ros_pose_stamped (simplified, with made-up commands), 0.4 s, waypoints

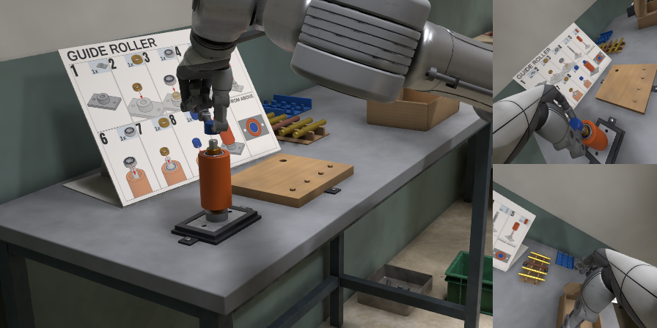R 610 -159 325, 0 0 -100, 98 -18 0, 104, tips 9 -10 133, 25 112 135, 7 113 135, -11 113 131. L 536 410 163, -1 1 -100, -94 35 1, 11, tips 17 -32 122, 18 -69 123, 7 -48 68, -11 -47 60. Camera -243 1112 446, 67 -67 -31, -71 -70 -4
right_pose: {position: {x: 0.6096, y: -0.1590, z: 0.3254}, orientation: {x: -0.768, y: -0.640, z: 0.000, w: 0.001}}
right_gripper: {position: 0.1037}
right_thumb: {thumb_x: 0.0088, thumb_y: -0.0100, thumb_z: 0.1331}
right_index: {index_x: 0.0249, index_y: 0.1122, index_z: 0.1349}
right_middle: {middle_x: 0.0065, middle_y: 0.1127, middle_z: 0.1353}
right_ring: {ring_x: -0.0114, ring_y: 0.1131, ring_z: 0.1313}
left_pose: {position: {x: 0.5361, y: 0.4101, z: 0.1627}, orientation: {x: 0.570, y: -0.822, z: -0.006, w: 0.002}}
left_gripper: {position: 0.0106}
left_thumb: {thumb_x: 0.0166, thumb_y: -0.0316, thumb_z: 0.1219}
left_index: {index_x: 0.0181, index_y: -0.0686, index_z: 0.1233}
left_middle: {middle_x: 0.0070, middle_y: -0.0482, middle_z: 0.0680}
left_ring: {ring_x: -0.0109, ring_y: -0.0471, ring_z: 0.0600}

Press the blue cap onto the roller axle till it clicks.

right_pose: {position: {x: 0.6093, y: -0.1590, z: 0.3255}, orientation: {x: -0.768, y: -0.640, z: 0.000, w: 0.001}}
left_pose: {position: {x: 0.5363, y: 0.4097, z: 0.1455}, orientation: {x: 0.570, y: -0.822, z: -0.005, w: 0.001}}
left_gripper: {position: 0.0000}
left_thumb: {thumb_x: 0.0156, thumb_y: -0.0387, thumb_z: 0.1197}
left_index: {index_x: 0.0192, index_y: -0.0609, index_z: 0.1204}
left_middle: {middle_x: 0.0070, middle_y: -0.0480, middle_z: 0.0680}
left_ring: {ring_x: -0.0109, ring_y: -0.0464, ring_z: 0.0601}
